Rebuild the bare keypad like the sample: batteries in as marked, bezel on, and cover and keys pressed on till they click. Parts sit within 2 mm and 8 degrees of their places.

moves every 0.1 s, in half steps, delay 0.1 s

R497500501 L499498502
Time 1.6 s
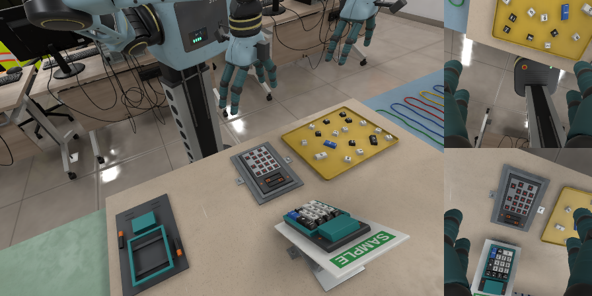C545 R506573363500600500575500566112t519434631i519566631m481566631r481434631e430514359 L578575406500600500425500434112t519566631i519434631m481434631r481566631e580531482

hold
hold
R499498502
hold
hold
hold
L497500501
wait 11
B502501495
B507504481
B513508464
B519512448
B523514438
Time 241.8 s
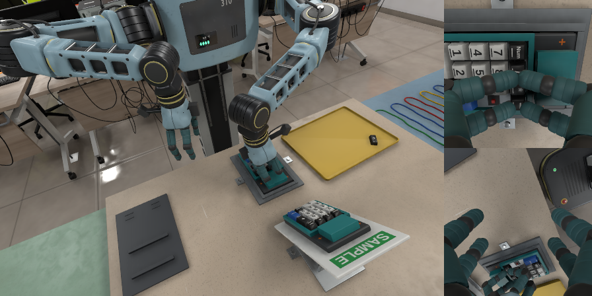C545 R464602356500600500504500600070t519457631i519543631m481543631r481457631e389535369 L514627349516598507538500408001t519509609i519492608m481490609r481510609e554558403

L531480513500490500500t500508500m500493500r500507500
L554486521500484500500
L583494530500476500500i500497500
L604496537500468500500
L619498543502464501500
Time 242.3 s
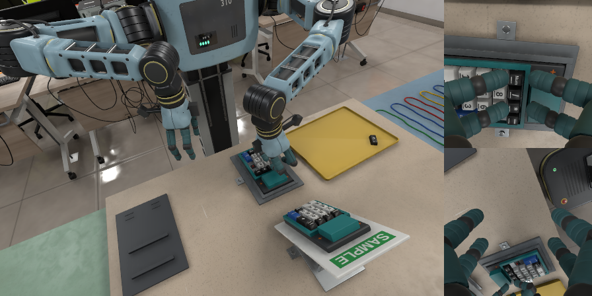C545 R464602356500600500504500600070t519457631i519543631m481543631r481457631e389535369 L526625353515599508550499413017t519517609i519484609m481483609r481517609e567556407

L627500544502462501500e592488549
L629500545502462501500
L629500545503460499500
L629498545503460499500
L629500545503460499500
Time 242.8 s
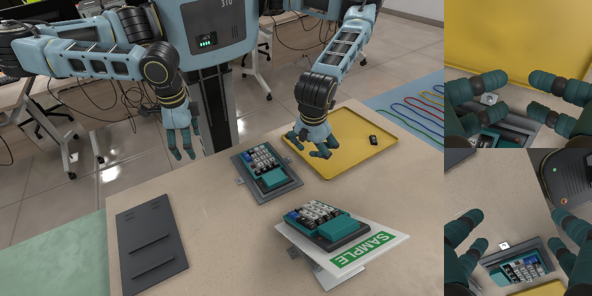C545 R464602356500600500504500600070t519457631i519543631m481543631r481457631e389535369 L553625363512599512572500431017t519517609i519483609m481483609r481517609e586553420

L629500545500460500500
L627500544500460500500
L627500544500462500500
L625500544501462498500
L621504542501462498500
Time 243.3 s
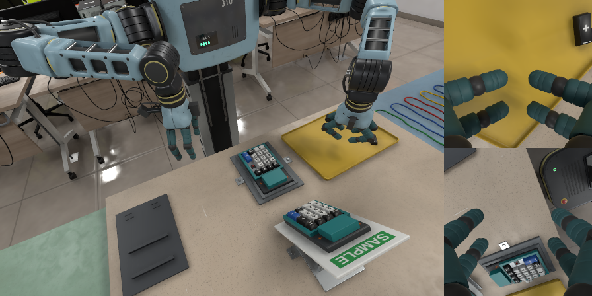C545 R464602356500600500504500600070t519457631i519543631m481543631r481457631e389535369 L578625371507599515588501452017t519517609i519483609m481483609r481517609e596553432

L614508539501464498500
L595520533501470498500
L570532525501478498500
L541540515
L521540507500494500500
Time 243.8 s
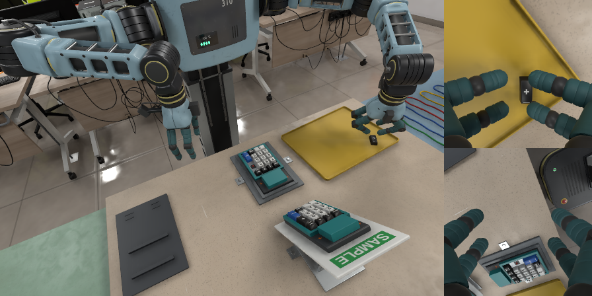C545 R464602356500600500504500600070t519457631i519543631m481543631r481457631e389535369 L599630378504598517597500474017t519517609i519483609m481483609r481517609e602555443

L507530503
L501518503
hold
hold
L499500502
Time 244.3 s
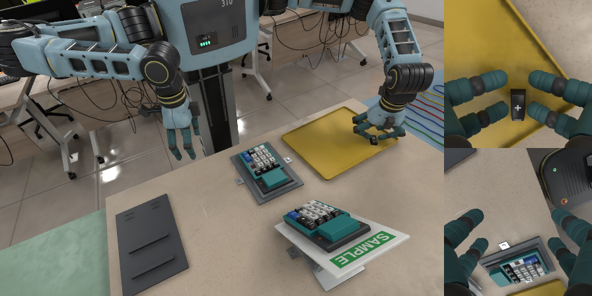C545 R464602356500600500504500600070t519457631i519543631m481543631r481457631e389535369 L600634378504598517597501475017t519517609i519483609m481483609r481517609e601557442

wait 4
L497498501
L496498500
hold
hold
hold
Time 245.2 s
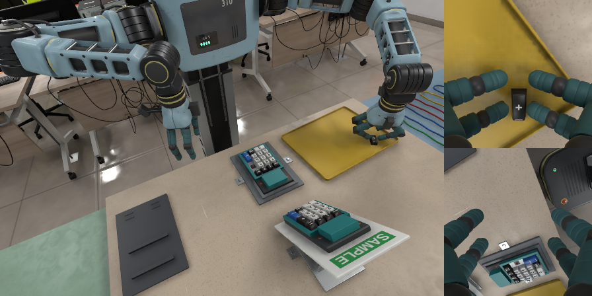C545 R464602356500600500504500600070t519457631i519543631m481543631r481457631e389535369 L600634378504598517597501475017t519517609i519483609m481483609r481517609e601557442

Lt500495500i500505500m500505500r500495500
hold
Lt500495500i500505500m500505500r500495500
Lt500495500i500505500m500505500r500495500
Lt500495500i500505500m500505500r500497500
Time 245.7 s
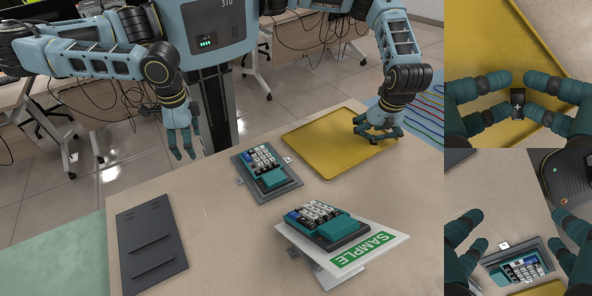C545 R464602356500600500504500600070t519457631i519543631m481543631r481457631e389535369 L600634378504598517597501475006t519511609i519489609m481488609r481512609e601557442

Lt500495500i500505500m500499500r500501500
Lt500495500i500505500m500499499r500501499
Lt500499500i500502499m500503498r500496498
Lt500499498i500503497m500506497r500494497
L499496502t500499498i500502497m500506498r500495498
L499488502t500499499i500502498
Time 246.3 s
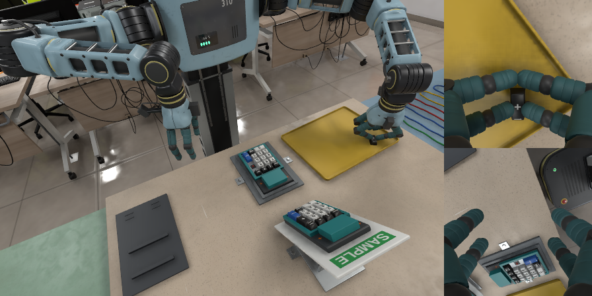C545 R464602356500600500504500600070t519457631i519543631m481543631r481457631e389535369 L600634378504599517597501475000t519506609i519493609m481489609r481511609e601556442

L497474501500502500500m500504499
L494458500500506500500
L484450498500514500500e501478498
L470452494500524500500e499476493
L454466490500538500500
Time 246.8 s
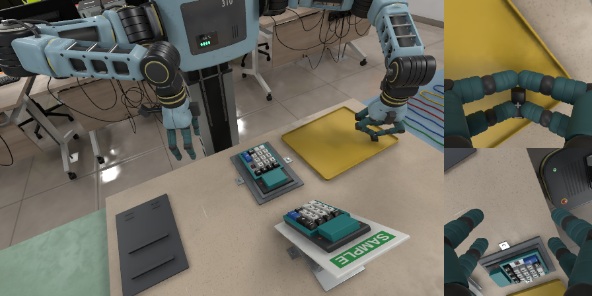C545 R464602356500600500504500600070t519457631i519543631m481543631r481457631e389535369 L599627378505599516595500470000t519506608i519493608m481490610r481511609e602553443

L442482484500550500500
L432494482500558500500
L426498480500562500500
L424498479500564500500
L425498477500564500500
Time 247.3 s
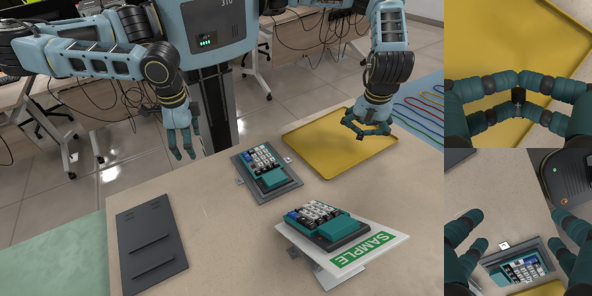C545 R464602356500600500504500600070t519457631i519543631m481543631r481457631e389535369 L587624374510599514580500440000t519506608i519493608m481490610r481511609e600552439

L423498476500564500500
L423500476500564500500
L421500476500564500500
L421500476499562502500
L419498475499562502500
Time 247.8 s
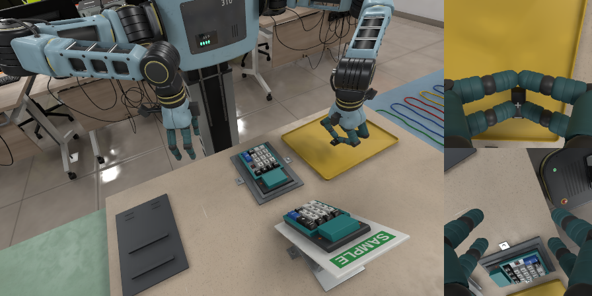C545 R464602356500600500504500600070t519457631i519543631m481543631r481457631e389535369 L569624368517598507539500408000t519506608i519493608m481490610r481511609e594552429

L417498476499564502500
L418498474500564500500e465494459
L418498474500564500500e461496458
L418498474500564500500e461494460
L415500475499564502500
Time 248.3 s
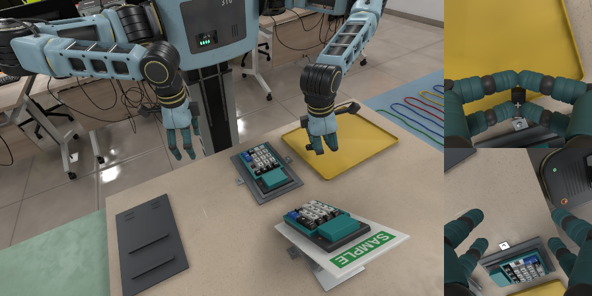C545 R464602356500600500504500600070t519457631i519543631m481543631r481457631e389535369 L552624362518598500492501400000t519506608i519493608m481490610r481511609e587552420

L412500476499564502500
L412500476499564502500
L412500476497564501500
L412498476497564501500
L412498478499562502500
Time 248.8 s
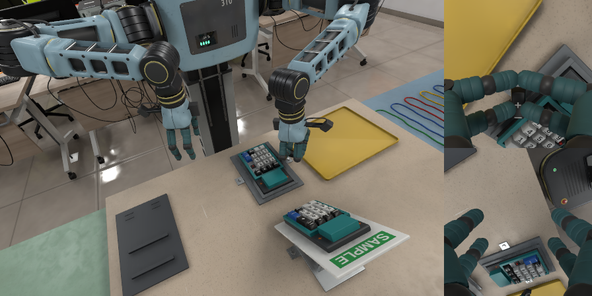C545 R464602356500600500504500600070t519457631i519543631m481543631r481457631e389535369 L533624356515598491447501415000t519506608i519493608m481490610r481510609e577552412

L412498478499562502500
L413500481499562502500
L417500480497558501500
L430502486497548501500
L446504488497538501500
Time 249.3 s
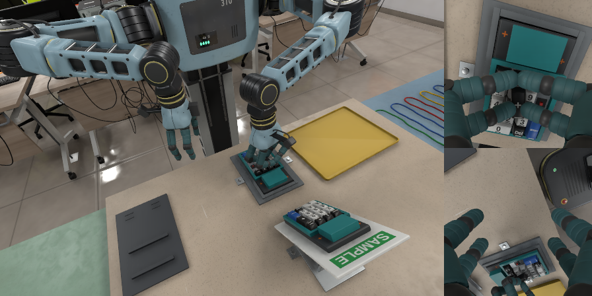C545 R464602356500600500504500600070t519457631i519543631m481543631r481457631e389535369 L514624350510599486415501447000t519506608i519493608m481490610r481510609e565553406

L466502494499526502500
L481502499499514502500
hold
L499500502498502499500
L501498503
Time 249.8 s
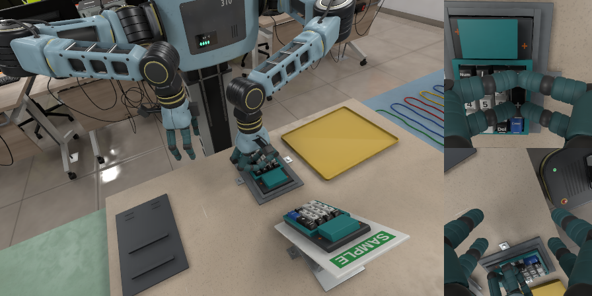C545 R464602356500600500504500600070t519457631i519543631m481543631r481457631e389535369 L508625349507599484408500461000t519506608i519493608m481490610r481510609e562554405

hold
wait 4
L503500503
hold
hold
hold
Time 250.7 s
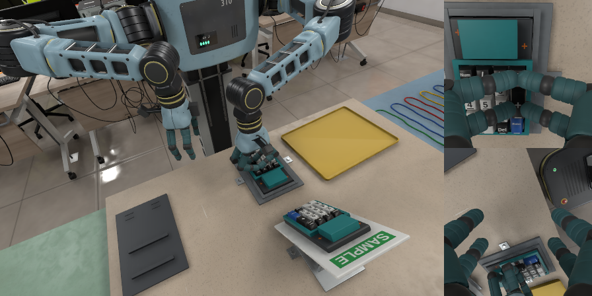C545 R464602356500600500504500600070t519457631i519543631m481543631r481457631e389535369 L508625349507598484408500461000t519506608i519493608m481490610r481510609e562554405

L504498502
hold
L504500500
L504504500
L504512502
L504520502
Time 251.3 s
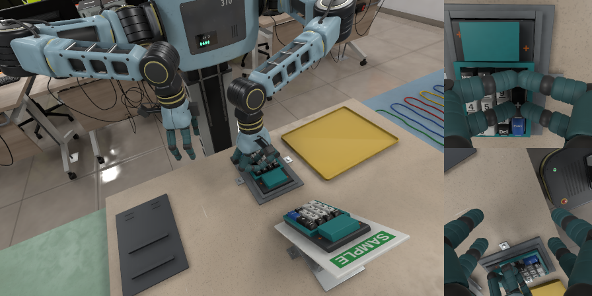C545 R464602356500600500504500600070t519457631i519543631m481543631r481457631e389535369 L509625348507598484408500461000t519506608i519493608m481490610r481510609e562554405

L501524503
L501524503
L501524503
L501526503
L501524503500500500500
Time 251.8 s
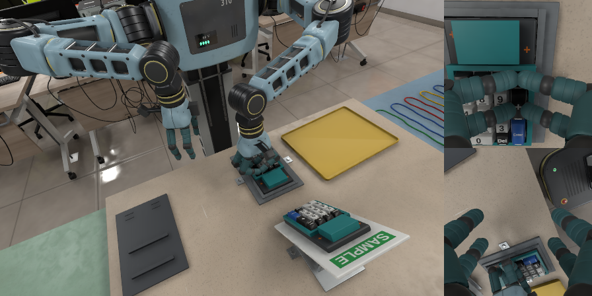C545 R464602357500600500504500600070t519457631i519543631m481543631r481457631e389535369 L509629348507598484408500461000t519506608i519493608m481490607r481511607e562556405

L501524503
hold
L501520503r500496501
L501512503
L501504503
L501498503
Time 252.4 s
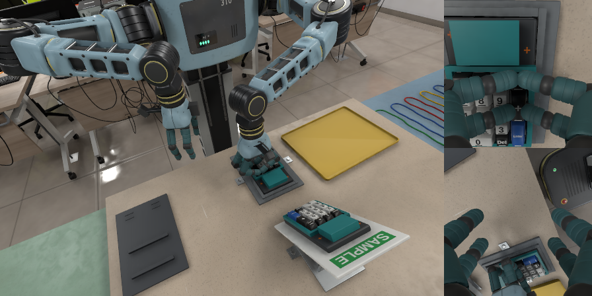C545 R464602357500600500504500600070t519457631i519543631m481543631r481457631e390535369 L509629348507599485408500461000t519506608i519493608m481490606r481511607e561556405

L501494503
hold
hold
hold
L501492503
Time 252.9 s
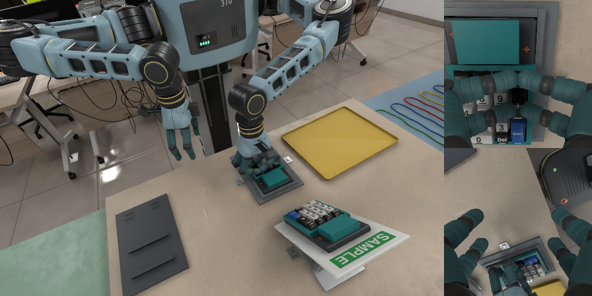C545 R464602356500600500504500600070t519457631i519543631m481543631r481457631e389535369 L509628348507599485408500461000t519506608i519493608m481490609r481510609e562555405

L501484503t500502500i500499500m500501499r500499499
L501466503t500507500i500494500m500496499r500503499
L501454503t500510501i500491501m500493500r500507500
L501454503i500492501
L501466503m500495500
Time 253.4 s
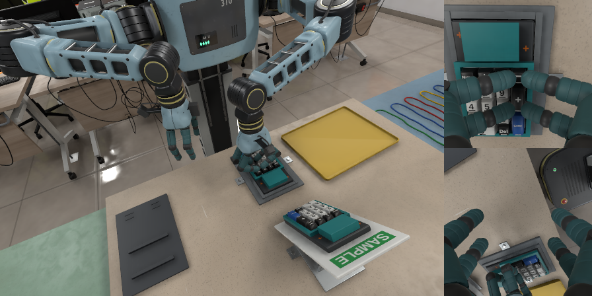C545 R464602356500600500504500600070t519457631i519543631m481543631r481457631e389535369 L509623348507598484408500461010t519514609i519487609m481487609r481514609e563552405

hold
L501492503m500499500
hold
hold
hold
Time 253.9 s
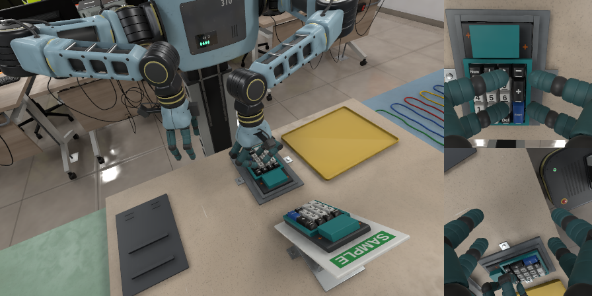C545 R464602356500600500504500600070t519457631i519543631m481543631r481457631e389535369 L509619348507598484408500461016t519517610i519484610m481484609r481516609e563551405

L504498506500496500500t500506500i500494500m500494500r500506500
L506496511500490500500t500515506i500484506m500485507r500515507
L519492523502474501500t500523517i500478519m500478519r500522519
L532486537503454503500t500518517i500482517r500517517
L549478553505430504500m500489512r500511512
L559472566507412505500t500505505i500492505m500492505r500508505
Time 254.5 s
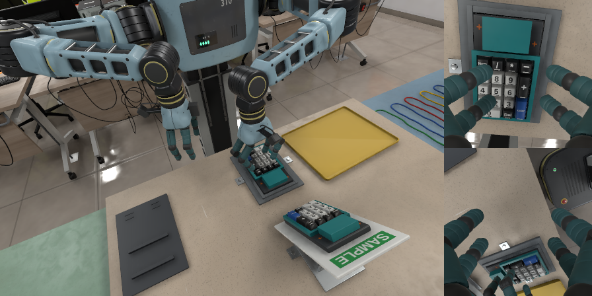C545 R464602356500600500504500600070t519457631i519543631m481543631r481457631e389535369 L512618353509599487416500445060t519539626i519463626m481463626r481537625e568550407

L568468576506400507500
L570468581508396508500
L574466583505392509500e576486556
L574466583505392509500e576486562
L574466583505392509500e576488571
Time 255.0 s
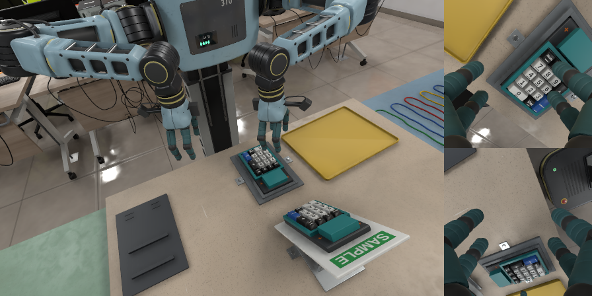C545 R464602356500600500504500600070t519457631i519543631m481543631r481457631e389535369 L526611368509600496475498403070t519543629i519457629m481457629r481543629e584547418

L574468583502392510500e574488581
L572468582501394509500
L570470581501396509500
L561472571500410506500
L549478559500426504500
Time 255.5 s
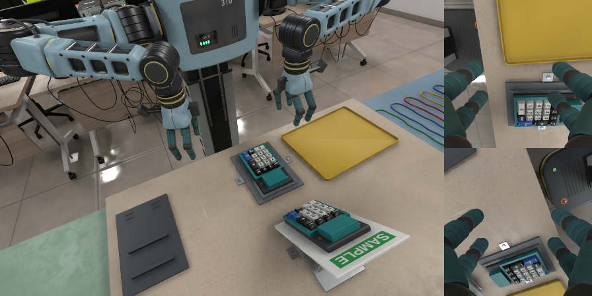C545 R464602356500600500504500600070t519457631i519543631m481543631r481457631e389535369 L541605386502600500551499414070t519543629i519457629m481457629r481543629e599545437

L533484540501450503500
L520492524501470503500
L508496512502486501500
hold
hold
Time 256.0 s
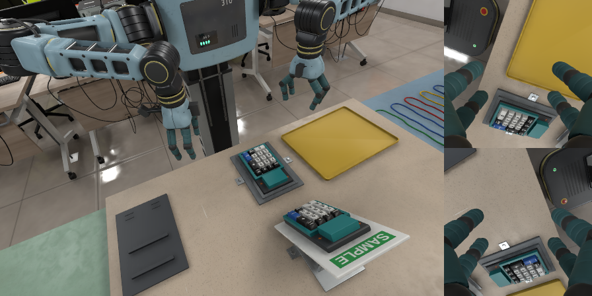C545 R464602356500600500504500600070t519457631i519543631m481543631r481457631e389535369 L547602392500600500574500433070t519543629i519457629m481457629r481543629e603545445

hold
hold
hold
hold
hold
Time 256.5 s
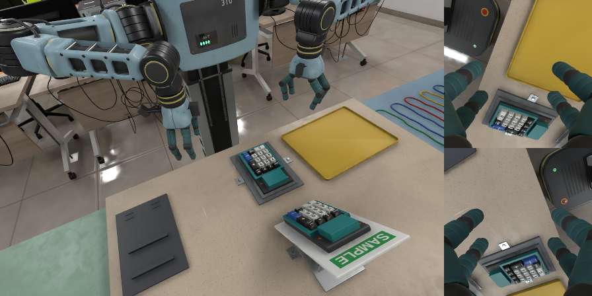C545 R464602356500600500504500600070t519457631i519543631m481543631r481457631e389535369 L547602392500600500574500433070t519543629i519457629m481457629r481543629e603545444

hold
hold
hold
